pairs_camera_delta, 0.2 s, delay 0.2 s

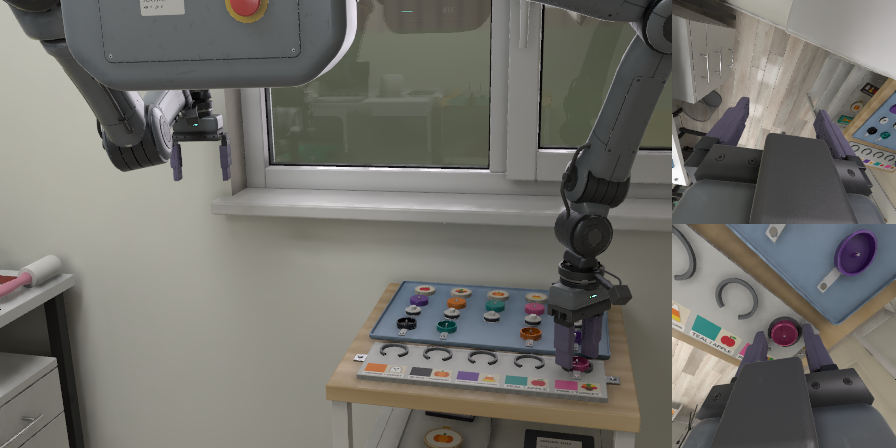R 391 211 1257, 4 96 27, 83 -18 52, 52. L -281 -104 1623, 4 96 27, 99 0 -13, 94. Base. Camera 586, -4 -96 -27

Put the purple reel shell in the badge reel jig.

R: position x=+4 y=-20 z=+14 rotation rx=+0.5 ry=+9.9 rz=+2.7 | L: position x=+0 y=+0 z=+0 | base forward=+0 left=+0 turn_left=+0.0
